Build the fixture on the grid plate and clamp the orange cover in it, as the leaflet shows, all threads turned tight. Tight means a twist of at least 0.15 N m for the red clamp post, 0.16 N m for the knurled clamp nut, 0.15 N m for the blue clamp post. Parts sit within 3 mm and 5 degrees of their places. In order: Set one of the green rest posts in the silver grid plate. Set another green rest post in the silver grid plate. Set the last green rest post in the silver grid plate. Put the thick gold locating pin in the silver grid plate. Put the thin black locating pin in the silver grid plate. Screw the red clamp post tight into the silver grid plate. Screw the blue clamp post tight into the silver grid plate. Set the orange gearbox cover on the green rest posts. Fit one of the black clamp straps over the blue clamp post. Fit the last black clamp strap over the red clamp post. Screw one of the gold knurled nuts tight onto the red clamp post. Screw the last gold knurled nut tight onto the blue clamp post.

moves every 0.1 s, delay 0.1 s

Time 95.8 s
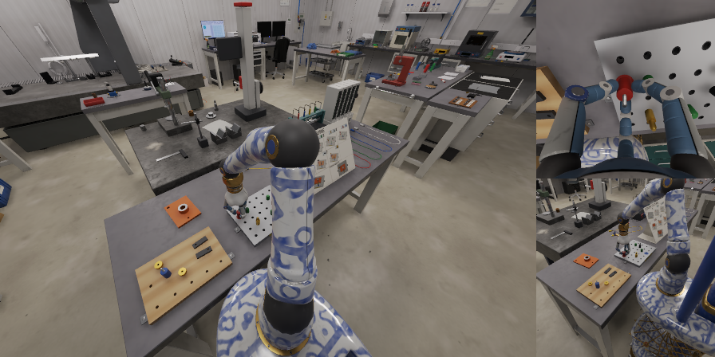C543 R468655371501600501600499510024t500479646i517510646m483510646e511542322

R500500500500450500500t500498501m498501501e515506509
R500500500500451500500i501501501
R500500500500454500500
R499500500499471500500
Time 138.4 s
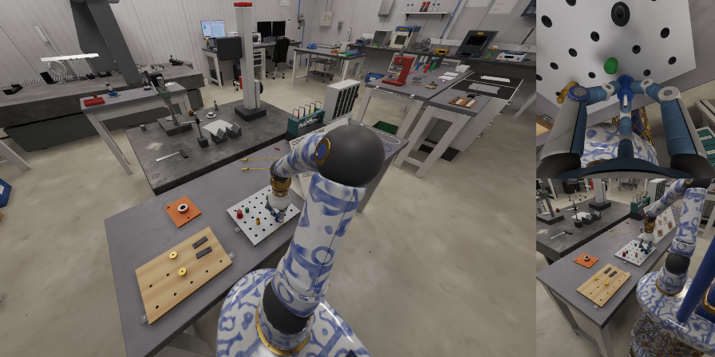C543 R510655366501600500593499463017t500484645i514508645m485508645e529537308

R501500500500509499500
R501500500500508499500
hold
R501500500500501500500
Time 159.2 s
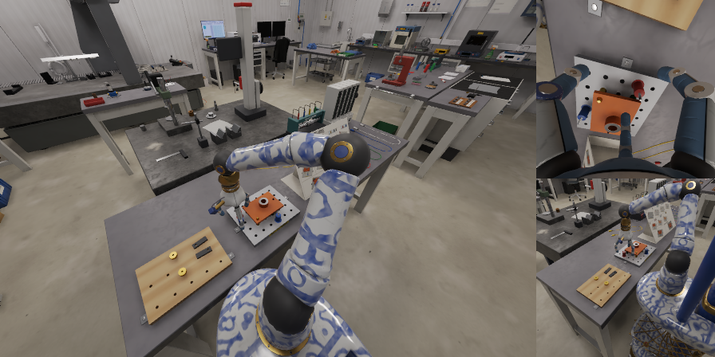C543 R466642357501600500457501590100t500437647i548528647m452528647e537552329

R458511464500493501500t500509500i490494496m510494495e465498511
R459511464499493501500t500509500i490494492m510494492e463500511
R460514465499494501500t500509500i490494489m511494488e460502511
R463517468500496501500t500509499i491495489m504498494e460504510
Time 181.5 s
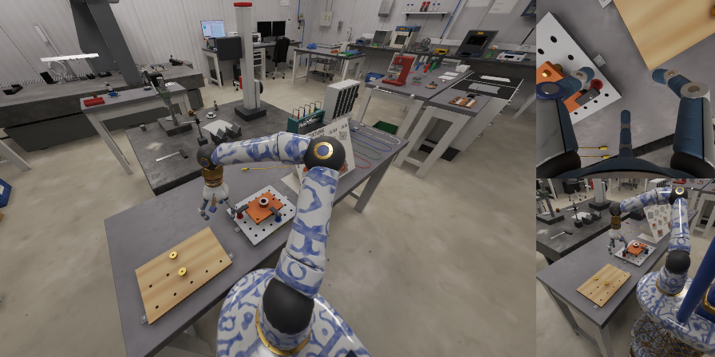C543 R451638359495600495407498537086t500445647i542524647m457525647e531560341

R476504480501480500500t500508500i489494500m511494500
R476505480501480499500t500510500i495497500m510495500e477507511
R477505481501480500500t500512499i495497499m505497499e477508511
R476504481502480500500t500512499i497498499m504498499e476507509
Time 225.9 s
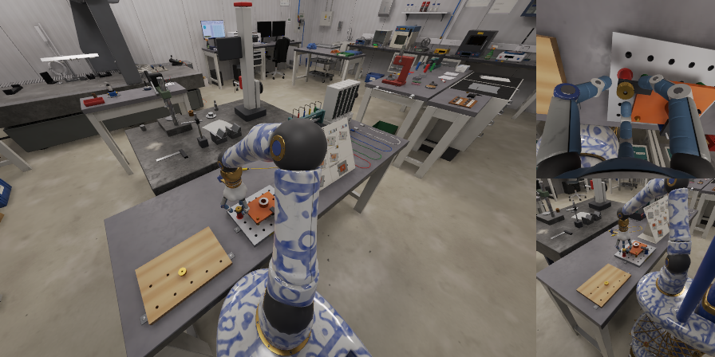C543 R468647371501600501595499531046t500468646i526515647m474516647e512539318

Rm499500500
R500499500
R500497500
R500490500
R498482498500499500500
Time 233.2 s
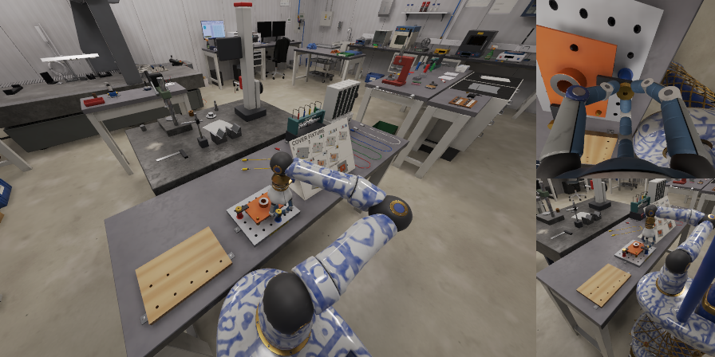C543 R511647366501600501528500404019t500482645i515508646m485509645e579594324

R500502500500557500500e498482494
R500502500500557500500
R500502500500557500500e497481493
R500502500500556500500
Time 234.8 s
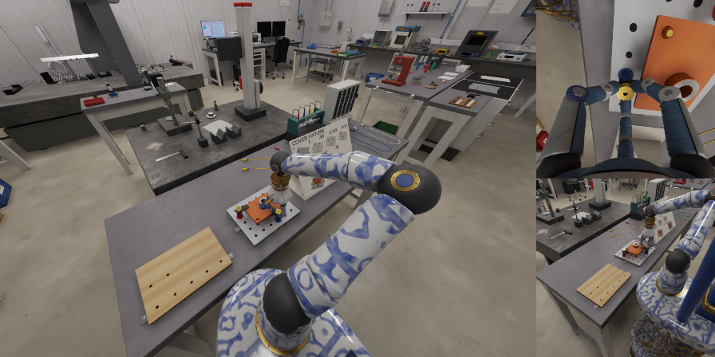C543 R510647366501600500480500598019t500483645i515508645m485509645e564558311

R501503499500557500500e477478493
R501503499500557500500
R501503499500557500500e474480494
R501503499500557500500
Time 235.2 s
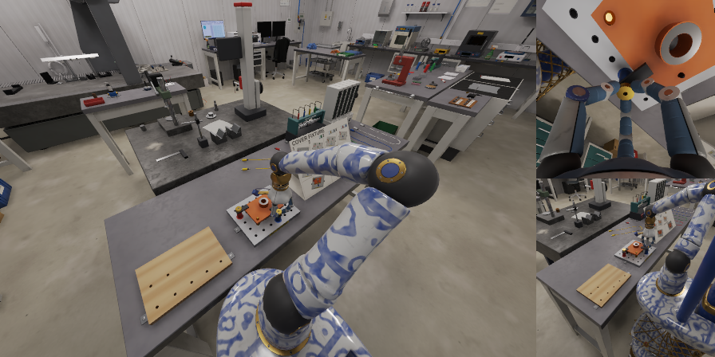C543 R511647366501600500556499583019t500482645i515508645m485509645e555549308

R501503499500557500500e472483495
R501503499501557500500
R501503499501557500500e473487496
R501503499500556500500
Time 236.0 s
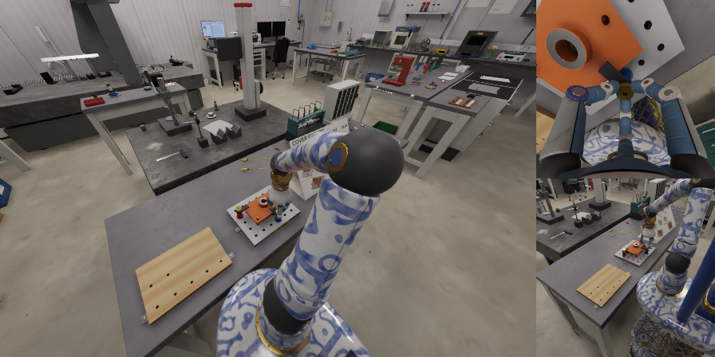C543 R511647366501600501585500448019t500482645i515508645m485509645e533537304

R501503500500535500500e480496500
hold
hold
hold
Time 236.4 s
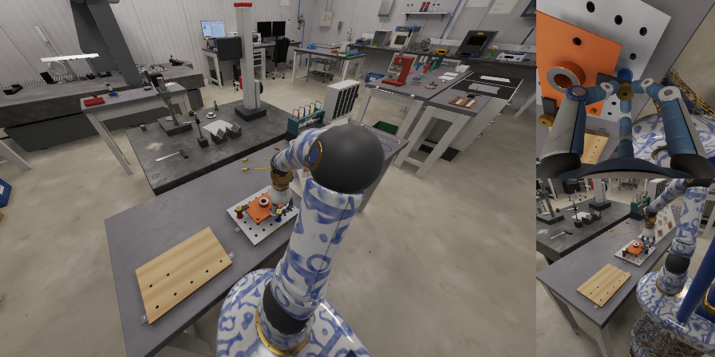C543 R510647366501600501550500413019t500482645i514508645m485509645e525535303

Rt500512494i484492492m515490492
R501503500500497499500t500499500i499500500m501500500
R501503500500488499500i501500500m499500500e497500502
R501503500500477500500t500499500i501501500m500501500
R500502500499462500500t500499500i502501500m500501500
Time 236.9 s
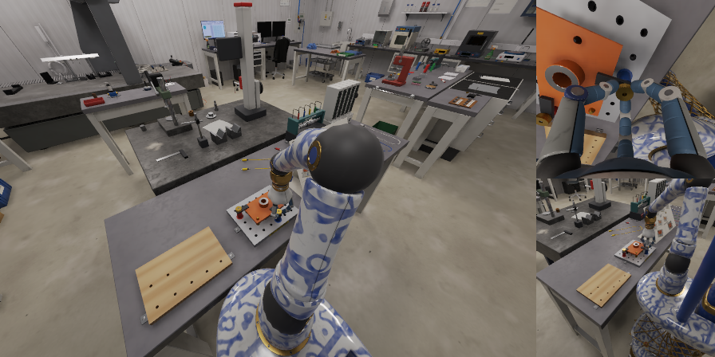C543 R511647366502600501556500417022t500480645i515509646m482509646e525535303

R500501499499451500500t500498500i502501500m500501500
R500500499499445500500t500498499i503501500m498501499e514503501
R500500500500444500500t500498499
R500500500500443500500m499501500e519506502
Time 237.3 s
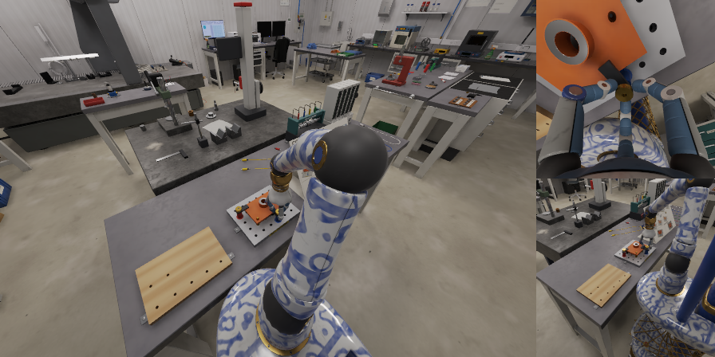C543 R511648366502600500594499467026t500478646i517510646m482511646e528535304

R499500500499444500500t500499500i502502500m498501500
R500500500499443500500t500499501i503502500
R500500500500443501500m498501500e525510503
R500500500500444500500i502501501m498501501
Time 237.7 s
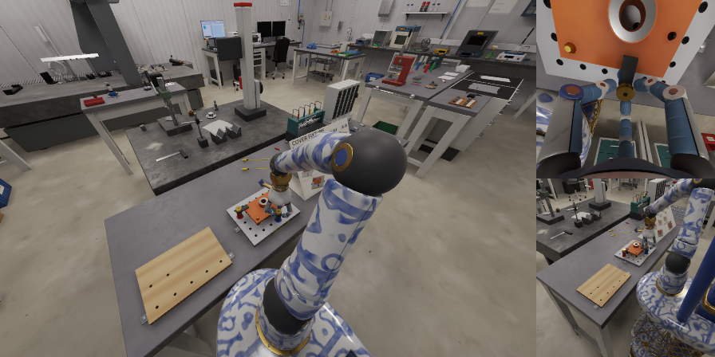C543 R511648366502600500588498547030t500476645i520511646m480512646e535538305

R500500500499444500500t500499501i501501501e530515505
R499500500499444500500i501501501
R500500500499444500500e530519506
R500500499500444500500
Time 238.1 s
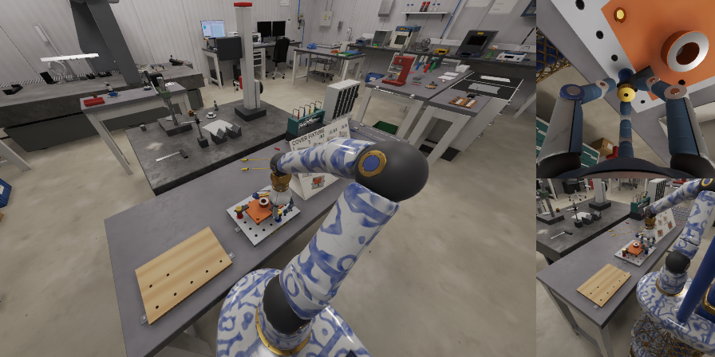C543 R511648366501600501526499596034t500475646i522513647m478513647e547544306

R500500500500444500500e528522508
R500500500499443500500
R500500500499444500500
R499500500500444500500e522525509
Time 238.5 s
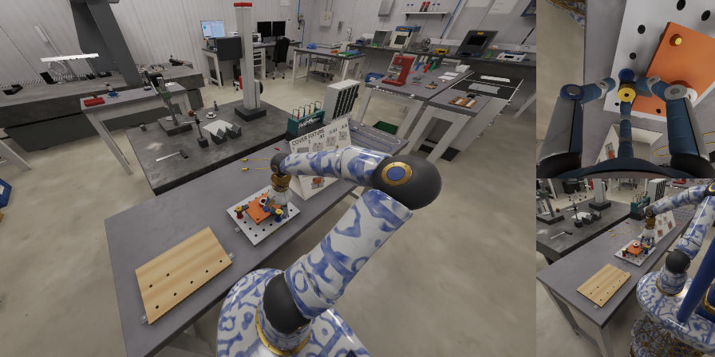C543 R511648366501600501457500590035t500475646i522513647m478513647e559552309

R499500500500444500500
R500500500500444499500
R500500500500444499500e517525509
R500500500500443500500
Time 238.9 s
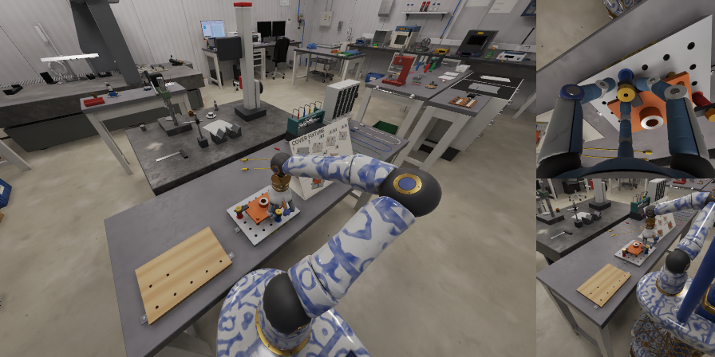C543 R511648366501600501402501521035t500475646i522513647m478513647e567562312

R500500500499443500500
R499499500499444499500e511524510
R499500500500444499500
R500500500500444500500
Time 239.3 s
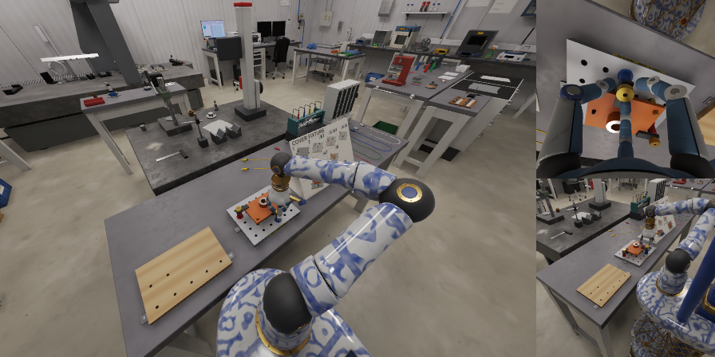C543 R511648366501600500412501452035t500475646i522513647m478513647e573573316

R500500500500443500500e508523508
R500500500500443500500
R500500500500444500500
R500499500500443499500e504521508
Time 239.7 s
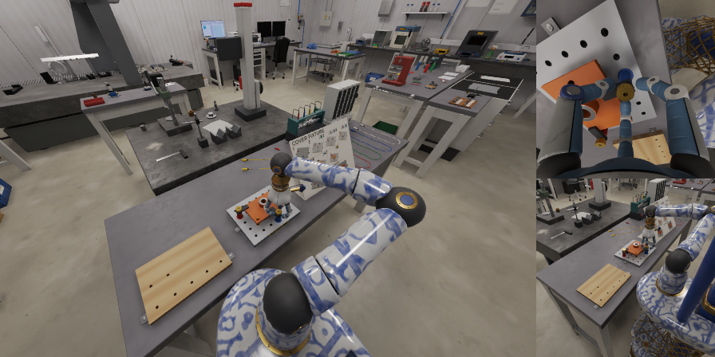C543 R511648366501600501474501403035t500475646i522513647m478513647e577583319

R500499500500444499500
R500500500500444500500
R500500500500447500500e501519507
R500500500500466500500
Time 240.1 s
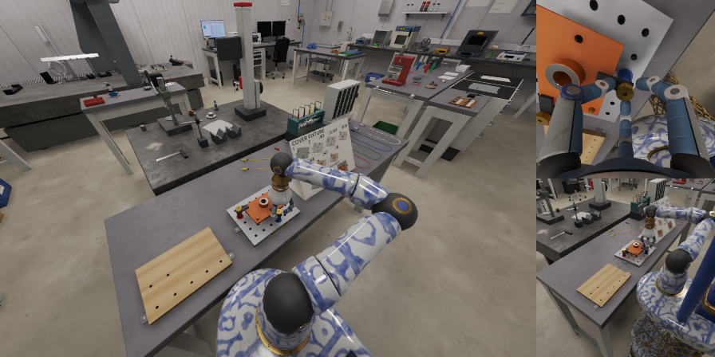C543 R511648366501600501561500421035t500475646i522513647m478513647e579591322

hold
R500500500500498500500
hold
hold
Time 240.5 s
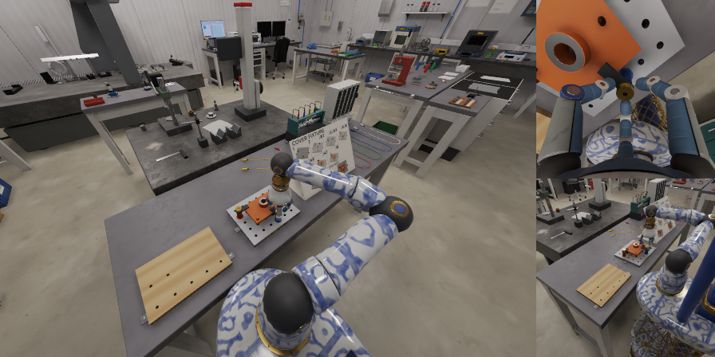C543 R511648366501600501582500443035t500475646i522513647m478513647e579594323

Rt500502500i497498500m503499500
R499499500500501500500t500505500i495497500m505497500
R499499500500502500500
R499499500500503500500t500505500i495497500m505497500
R500500500500510500500t500501500i499499500m501499500
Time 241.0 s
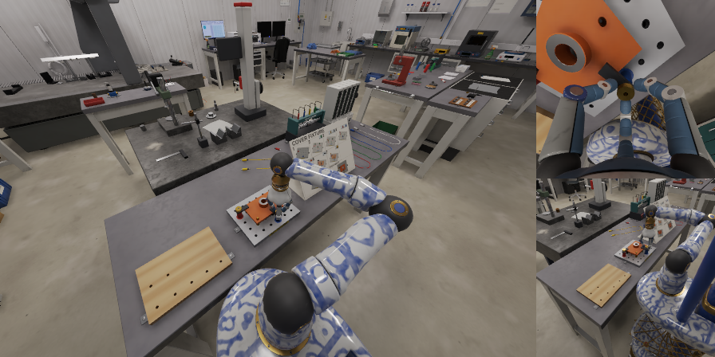C543 R510648366501600501581500442027t500479646i518511647m481511647e579594323

R500500500500521500500t500507497i490494495m510494495
R500500500500537500500t500513494i482490490m517490490e498489497
R500500500500549500500t500514493i481490489m518489489
R500499500500556500500t500514493i480490488m519489489
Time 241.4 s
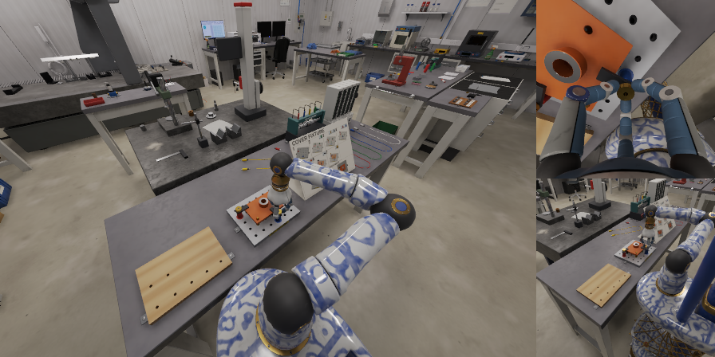C543 R510648366501600501560500420020t500482646i516508646m484510646e579591322

R500499500500557500500t500516492i478489486m521487487e496479493
R500499500500557500500t500518491i475487484m523486485
R500499500500558500500t500519490i474487483m524485483e495478492
R500499500501558500500
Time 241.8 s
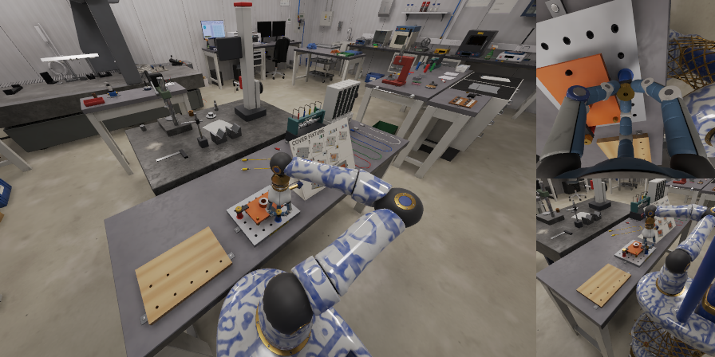C543 R510648366501600500484500401019t500483645i516508646m485509646e577582319

R500499500501558500500t500518490i475487484m523485484e492478492
R500499499500558500500
R500499500500557501500
R500500500500557500500e488476492
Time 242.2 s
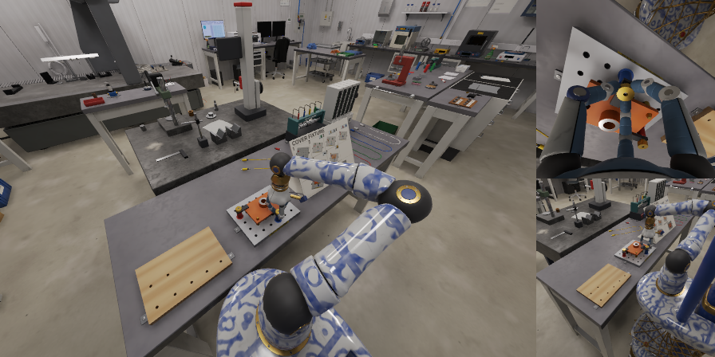C543 R511648366502600500416502445019t500483645i515508646m485509646e573573316

R500500500500557500500
R500500500500557500500e485476492
R500500500501558500500
R500500500501557500500e482476491
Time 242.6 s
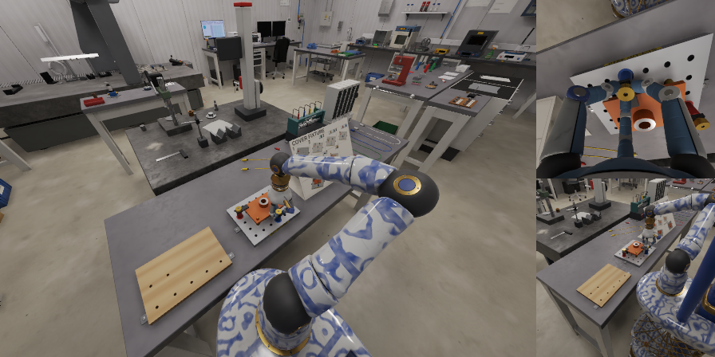C543 R511648366501600500403501525019t500483645i515508646m485509646e567562313

R500499500500557500500
R500500500500558500500e478478492
R500500500501558500500
R500500500501557500500
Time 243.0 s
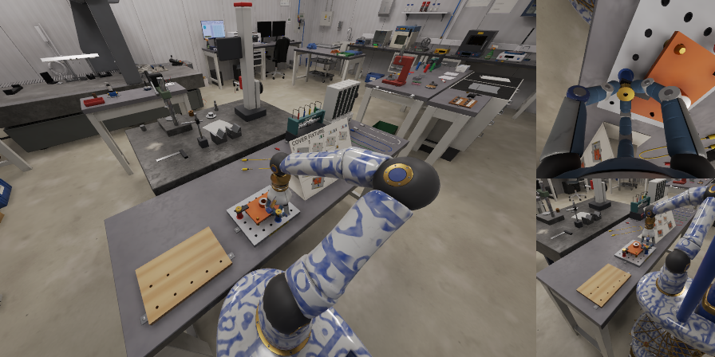C543 R510648366502600500452501588019t500483645i515508646m485509646e558552310

R500500500500557500500m525486484e474480493
R501500500500557500500
R501500500501558500500e473483494
R500500500501558500500
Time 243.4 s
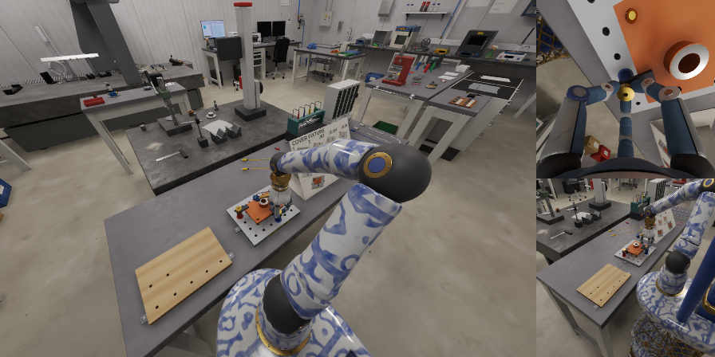C543 R510648366501600500532500595019t500483645i516508646m485509646e547543307

R501500500501557500500
R501500500500557500500e475490496
R501500500500557500500
R501500500501557500500e481494498
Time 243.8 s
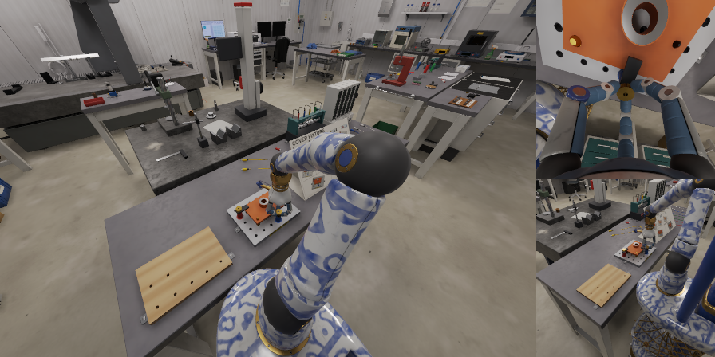C543 R511648366501600500592499540019t500482645i516508646m485509646e536538305

R501500500501557499500t500519489i474488483m523486484
R501500500500557500500
R501500501500558500500e486497499
R501500500501557500500t500521489i473487482m526485482
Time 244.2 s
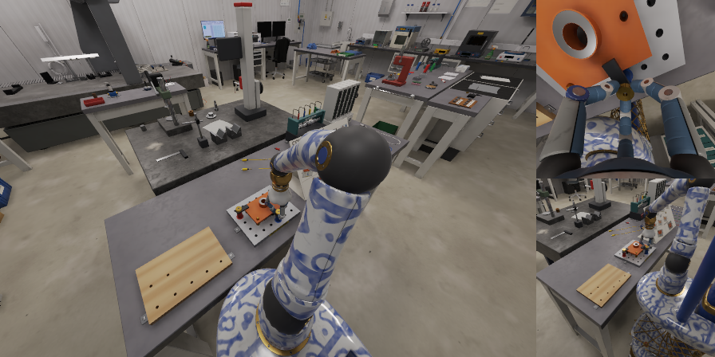C543 R510648366501600500592499460019t500482645i515508646m485508646e527535304

R501500500501553500500t500522488i472486480m527484480
R501500500500534500500i473485480m529484479
R501500500500514500500
Rm529485480
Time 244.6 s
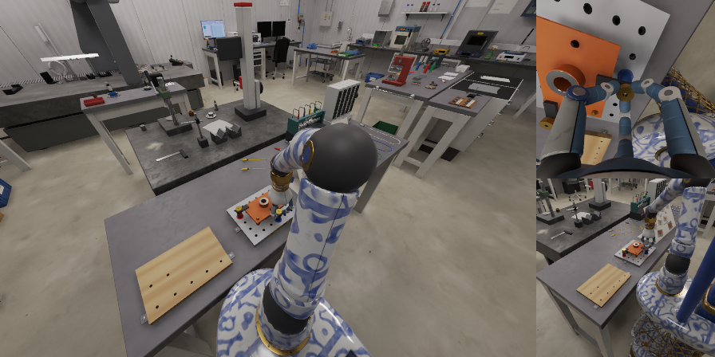C543 R510648366501600501544500410019t500483645i514508645m484508646e523534303

hold
Rt500517491i479488487m523488486
R501500500500498499500t500506497i492496496m508496496
R501500500500496499500t500499500i501500500m499500500
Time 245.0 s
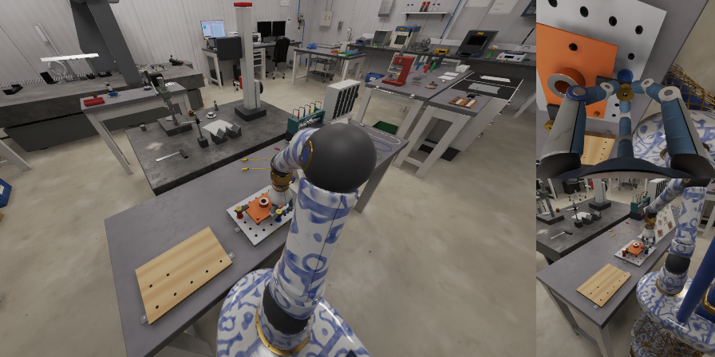C543 R510648366501600501542500409019t500482645i514508645m484508646e522534303

R500500500500487500500t500499500i501501500
R500500500499476500500t500498500i502501500m499501500
R500500500499461500500t500498500i502501500
R500500500500450500500t500497500i503501500m498502500e511502501
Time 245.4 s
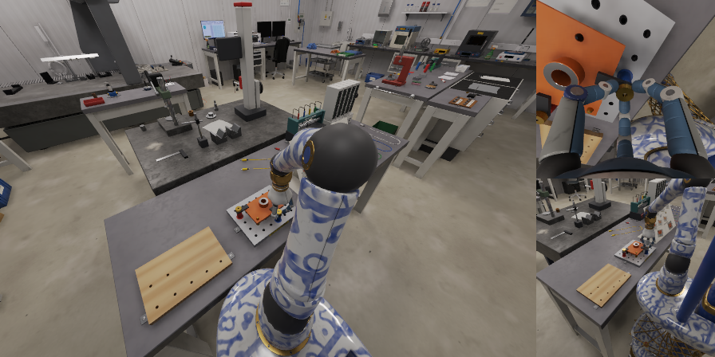C543 R510648366501600500562499422024t500479645i516510646m481509646e523534303

R500500500500444500500
R500500500500443500500t500499500i503501500m498502500
R500500500499444500500t500499500i503502500m498502500e516504502
R500500500499443500500t500498501i503502501
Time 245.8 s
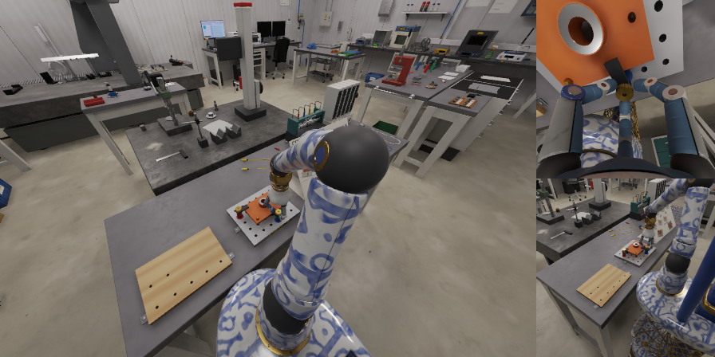C543 R510648366501600501599499490029t500477645i519511646m479511646e527535304

R500500500500443500500e522507502
R499500500500443500500t500498501
R500499500499442500500m500501500
R500499500499443500500e527512504
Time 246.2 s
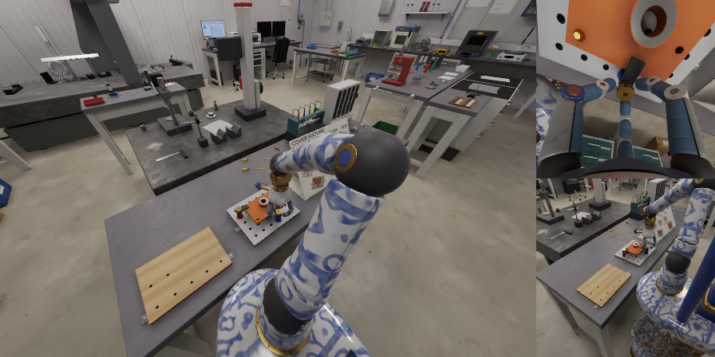C543 R510648366501600501575499566034t500475646i521513647m478512646e536538305

R500500500500443500500
R500500499500443500500e530517506
R500500499499443500500
R500500500499443500500
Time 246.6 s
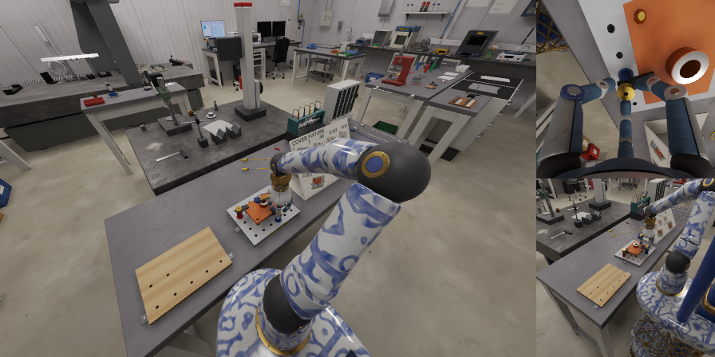C543 R511648366501600501502499600034t500475647i522513647m478513646e547543306

R500500500499444500500e527522508
R499500500500444500500
R500500500500444500500e525525509
R500500500500443500500
